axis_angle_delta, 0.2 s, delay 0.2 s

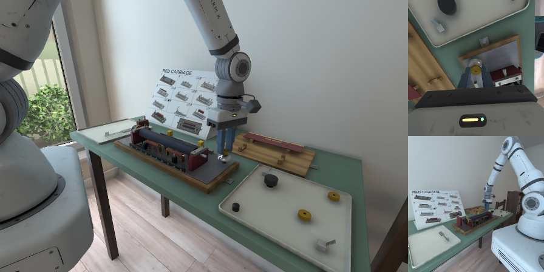R 525 -37 72, 0 1 -100, -100 -3 0, 24. Base. Camera 179 -402 307, 55 75 -37, 81 -58 4

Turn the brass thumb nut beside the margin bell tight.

position: 0.1 -0.1 0.2; rotation: 0.00 0.00 -1.00 50.8; gripper: 1.2
